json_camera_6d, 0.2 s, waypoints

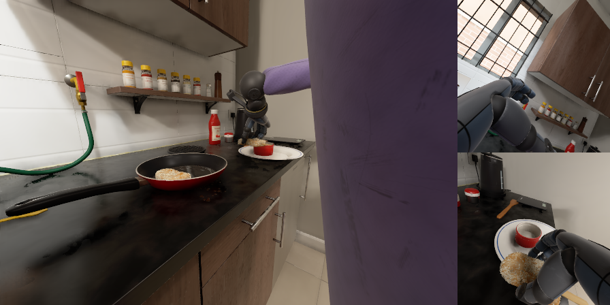R 78 -47 573, -27 82 50, 75 -14 64, 43, tips 17 9 106, 26 68 107, 7 68 107. L -162 -234 12, 31 -9 95, 87 42 -25, 83, tips 17 11 104, 26 -92 107, 7 -92 107. Camera 183, 0 -97 -23
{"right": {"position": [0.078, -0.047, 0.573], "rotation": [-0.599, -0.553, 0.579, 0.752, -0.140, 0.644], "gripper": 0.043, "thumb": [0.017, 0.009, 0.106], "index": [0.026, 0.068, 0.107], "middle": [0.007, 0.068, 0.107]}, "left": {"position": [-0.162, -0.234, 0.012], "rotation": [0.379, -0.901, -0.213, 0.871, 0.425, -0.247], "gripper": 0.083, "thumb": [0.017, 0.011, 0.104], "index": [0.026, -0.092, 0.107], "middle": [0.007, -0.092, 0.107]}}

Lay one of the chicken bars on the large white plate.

{"right": {"position": [0.126, -0.053, 0.596], "rotation": [-0.558, -0.558, 0.614, 0.786, -0.118, 0.607], "gripper": 0.028, "thumb": [0.016, 0.013, 0.106], "index": [0.026, 0.067, 0.106], "middle": [0.007, 0.067, 0.107]}, "left": {"position": [-0.162, -0.234, 0.012], "rotation": [0.379, -0.900, -0.214, 0.871, 0.425, -0.245], "gripper": 0.083, "thumb": [0.017, 0.011, 0.104], "index": [0.026, -0.092, 0.107], "middle": [0.007, -0.092, 0.107]}}
